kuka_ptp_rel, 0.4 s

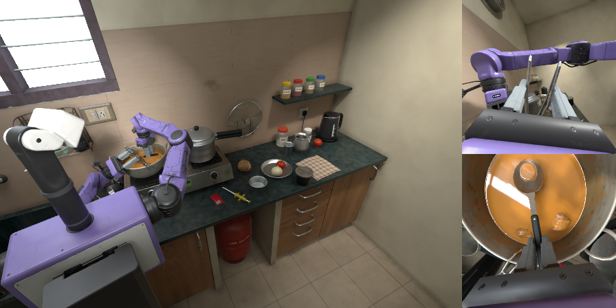R joints 112 40 67 64 75 107 -45, 624 -320 287, 1 1 -100, 51 -86 -1, 14. L joints 48 -2 129 75 -26 -48 79, 490 -224 392, -10 -91 39, -93 -6 -37, 49. Torso joints 815. Base. Camera -543 -139 974, 71 -45 -55, -56 -83 -5

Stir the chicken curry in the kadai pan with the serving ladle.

R: PTP_REL {A1 2.99, A2 -1.19, A3 -5.24, A4 -5.14, A5 -1.66, A6 9.90, A7 1.12}
R: GRIP(0.0)
L: PTP_REL {A1 0.01, A2 -0.01, A3 0.01, A4 -0.05, A5 0.02, A6 -0.04, A7 0.00}
L: GRIP(39.1)
